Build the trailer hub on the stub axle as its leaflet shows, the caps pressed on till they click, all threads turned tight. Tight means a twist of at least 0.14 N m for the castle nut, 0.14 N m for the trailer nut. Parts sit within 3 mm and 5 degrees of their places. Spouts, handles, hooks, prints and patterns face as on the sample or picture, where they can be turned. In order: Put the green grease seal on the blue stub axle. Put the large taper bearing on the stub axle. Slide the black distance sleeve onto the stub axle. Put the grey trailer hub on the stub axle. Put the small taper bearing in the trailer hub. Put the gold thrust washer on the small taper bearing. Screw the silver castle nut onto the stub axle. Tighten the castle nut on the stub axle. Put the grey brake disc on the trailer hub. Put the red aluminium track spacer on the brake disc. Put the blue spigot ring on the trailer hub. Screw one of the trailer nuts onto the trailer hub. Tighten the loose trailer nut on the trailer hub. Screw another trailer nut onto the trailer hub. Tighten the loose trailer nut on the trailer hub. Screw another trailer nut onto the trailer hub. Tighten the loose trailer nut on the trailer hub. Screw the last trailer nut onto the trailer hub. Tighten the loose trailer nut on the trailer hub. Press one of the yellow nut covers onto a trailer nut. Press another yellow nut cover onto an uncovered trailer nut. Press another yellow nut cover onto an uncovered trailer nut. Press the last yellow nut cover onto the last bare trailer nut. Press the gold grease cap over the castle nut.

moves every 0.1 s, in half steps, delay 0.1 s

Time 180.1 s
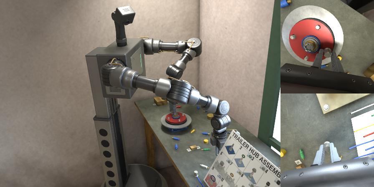C525 R588733530500600500518500402017e537631522 L539723637500600500449500586025e581622668

R454450593500414500500e499448492 L499470502
R446464611500402500500 L506450505500490500500
R440472619500394503500 L523446517500460500500
R441474618500392503500 L538456533500430500509
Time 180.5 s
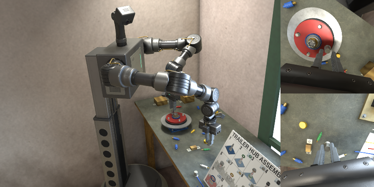C525 R578723549501600500572499431017e536620520 L540716637500600500445500583025e581617669

R442476619502388501500 L554476545500410500500
R442478619500388500500 L565496553500398500500e510488592
R441478618500390500500 L567510554500394500500e507496592
R440478619499388502500 L565514550500394500500
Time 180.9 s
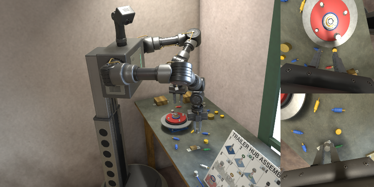C525 R566719573501600500600499504017e541612530 L552712646500600500405500532034e583611685

R441476618502392501500 L562516548500396500500
R441478618502396501500 L559516548501396498500
R442486616502402501500e517476609 L559516548501394498500
R449498604500416500500 L559516548500394500500
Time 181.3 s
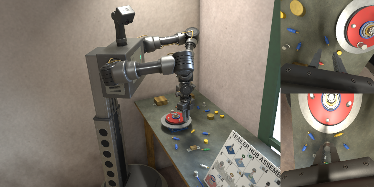C525 R554714598500600500569500572017e546605548 L564715656500600500409500458034e584612702

R463516574500440500500 L560516547500392500500e490510565
R476526542500464500500 L558516545500394500500e489510556
R491520516 L560516544501394498500e488512553
L560516544501394498500e487518548
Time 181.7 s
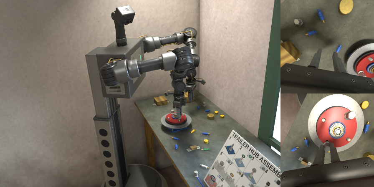C525 R547717612500600500537500593017e548606565 L577719666499600500464499407034e582615715

R501500498 L560514544500396500500e487516545
R500500500500500500500 L561516549500394500500e488514541
L562518551500394500500
L562522551501394498500
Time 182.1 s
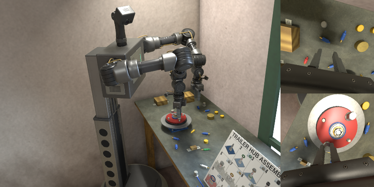C525 R547718611500600500536500593017e548606566 L589722676500600500538500407034e579618725

L563530549501394498500
L558536545500402500500
L544544535500424500500
L525542521501450498500
